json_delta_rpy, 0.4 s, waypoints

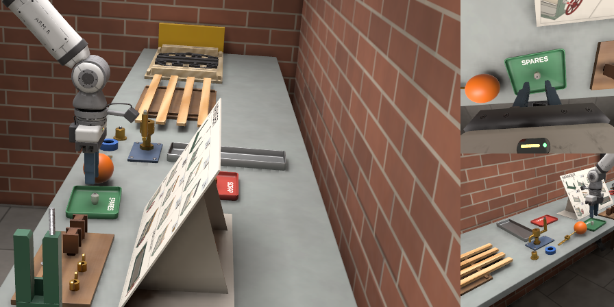R 487 96 72, 1 0 -100, 20 -98 0, 31. Camera 1023 -1226 636, -16 93 -33, 98 20 7

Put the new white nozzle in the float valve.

{"arm": {"position": {"x": -2.2, "y": -4.7, "z": -3.4}, "rotation": {"roll": -0.2, "pitch": 0.0, "yaw": 0.0}}}
